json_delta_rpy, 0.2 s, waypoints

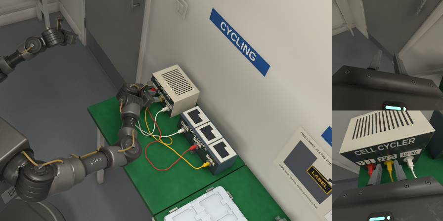R 807 -216 73, 77 -28 -57, -34 -94 0, 34. L 770 284 170, 80 23 -55, 27 -96 0, 34. Base. Camera -216 -777 1486, 55 27 -79, 59 -80 14

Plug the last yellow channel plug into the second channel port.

{"right": {"position": {"x": -21.4, "y": 5.1, "z": 47.2}, "rotation": {"roll": 0.2, "pitch": 0.2, "yaw": 9.0}}, "left": {"position": {"x": -0.4, "y": -0.3, "z": 0.4}}, "base": {"forward": 0.1, "left": 0.0, "turn_left": 0.0}}
